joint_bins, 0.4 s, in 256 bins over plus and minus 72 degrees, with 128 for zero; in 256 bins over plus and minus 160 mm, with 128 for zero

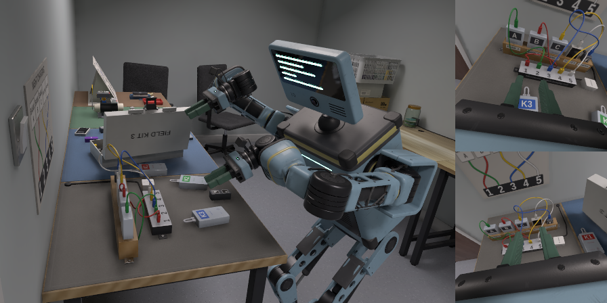R joints 154 50 -84 124 -116 96 78, 535 -234 319, 85 -15 -50, -17 -99 1, 30. L joints 129 10 -89 115 -145 93 93, 538 -61 151, 86 -17 -47, -19 -98 1, 30. Torso joints 323. Base. Camera 1036 801 630, -50 -79 -35, -86 50 9

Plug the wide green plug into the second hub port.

127 128 127 129 127 127 129 70 134 152 138 145 142 127 119 69 131 128 128 128
